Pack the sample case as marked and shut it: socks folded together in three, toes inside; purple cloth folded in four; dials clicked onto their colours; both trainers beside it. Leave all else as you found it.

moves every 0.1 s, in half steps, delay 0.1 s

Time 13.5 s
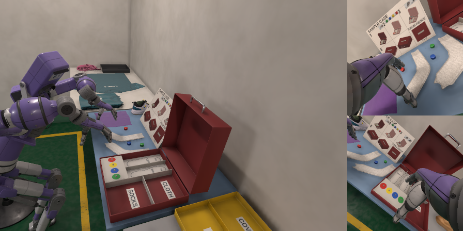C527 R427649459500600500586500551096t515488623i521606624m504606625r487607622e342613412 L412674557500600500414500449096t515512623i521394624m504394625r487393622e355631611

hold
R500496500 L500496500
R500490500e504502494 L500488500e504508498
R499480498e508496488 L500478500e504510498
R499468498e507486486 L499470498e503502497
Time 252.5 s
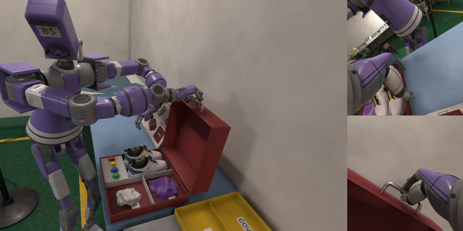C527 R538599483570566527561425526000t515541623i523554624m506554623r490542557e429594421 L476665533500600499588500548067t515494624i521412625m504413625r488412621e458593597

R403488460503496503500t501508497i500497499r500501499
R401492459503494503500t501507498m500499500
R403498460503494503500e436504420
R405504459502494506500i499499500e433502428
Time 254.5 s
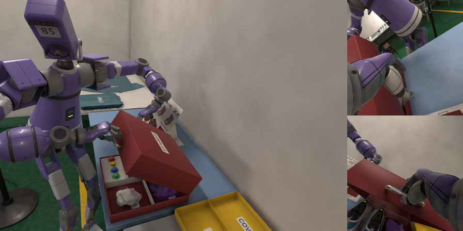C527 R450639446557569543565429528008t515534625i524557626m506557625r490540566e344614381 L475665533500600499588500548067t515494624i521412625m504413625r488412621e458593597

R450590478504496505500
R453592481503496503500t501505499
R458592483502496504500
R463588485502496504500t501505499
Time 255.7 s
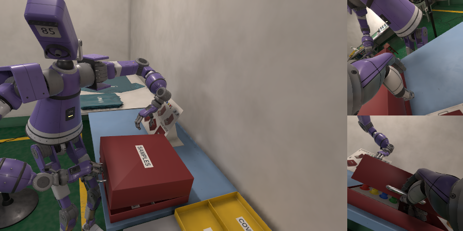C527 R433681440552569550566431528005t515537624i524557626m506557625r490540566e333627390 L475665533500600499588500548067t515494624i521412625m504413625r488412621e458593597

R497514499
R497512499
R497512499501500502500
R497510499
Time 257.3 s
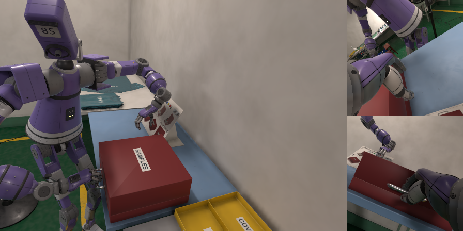C527 R432690439550570551567431528005t515537625i524557626m506557625r490540566e335632392 L475665533500600499588500548067t515494624i521412625m504413625r488412621e458593597

hold
Rt500495500i499503499m500504500
R499500498t500490500i500510499m500509500
Rt500486500i499516499m500514500
R497498499t500487500i500514500m500513500
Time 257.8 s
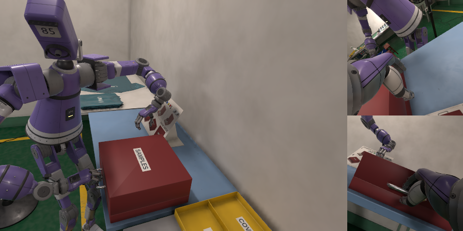C527 R432690439550570551567431528024t515528625i524567625m506566625r490540566e335632392 L475665533500600500588500548067t515494624i521412625m504413625r488412621e458593597

R497498499i500507501
R499494498m500507501
R494484492m500506501
R484470483m501506501
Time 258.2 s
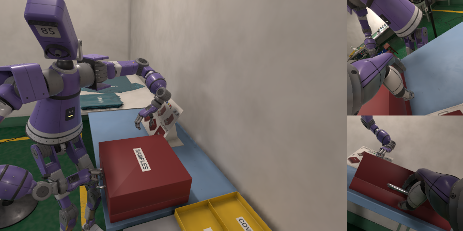C527 R431689438550570551567431528039t515520625i524574626m506574625r490540566e334630391 L475665533500600499588500548067t515494624i521412625m504413625r488412621e458593597

R474454474m500503500
R467440468m500499500
R463426468
R464424476m500498500
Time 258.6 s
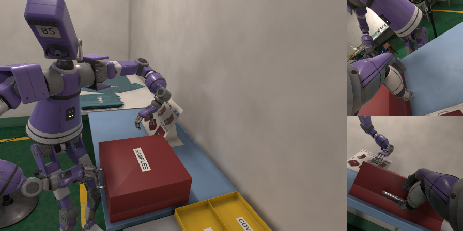C527 R425677432550570551567432528040t515520625i524574626m506575626r490540566e328618387 L475665533500600499588500548067t515494624i521412625m504413625r488412621e458593597

R472428484
R481444491
R490468496
R495488498
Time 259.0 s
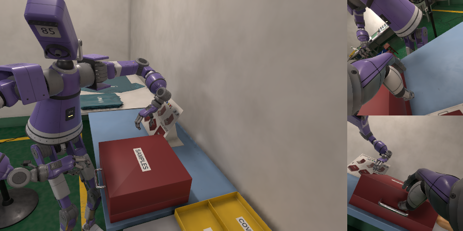C527 R420665429550570551567432528040t515520625i524574626m506575626r490540566e324605386 L475665533500600499588500548067t515494624i521412625m504413625r488412621e458593597

hold
hold
hold
hold
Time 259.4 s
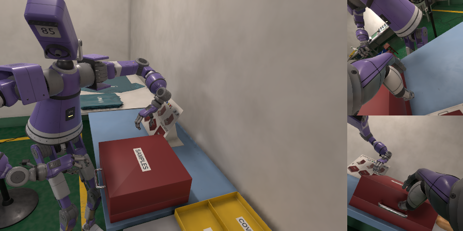C527 R420665429550570551567431528040t515520625i524574626m506575626r490540566e324605386 L475665533500600500588500548067t515494624i521412625m504413625r488412621e458593597

hold
hold
hold
hold
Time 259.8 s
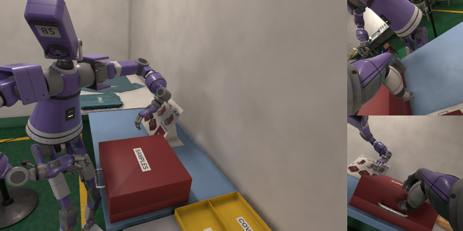C527 R420665429550570551567431528040t515520625i524574626m506575626r490540566e324605386 L475665533500600499588500548067t515494624i521412625m504413625r488412621e458593597

done
